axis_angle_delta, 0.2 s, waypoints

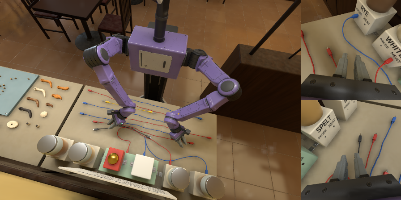R 510 -205 83, 44 -55 -71, -79 -61 -1, 21. L 521 286 86, 43 56 -71, 79 -61 1, 21. Base. Camera 745 72 993, -47 -6 -88, -21 98 5

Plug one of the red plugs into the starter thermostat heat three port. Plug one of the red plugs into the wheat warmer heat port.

right position: -2.0 -4.2 -1.0; rotation: -0.01 0.01 -1.00 12.5
left position: -2.0 1.8 -0.9; rotation: 0.03 0.03 1.00 12.5
base: 0.0 0.0 0.0
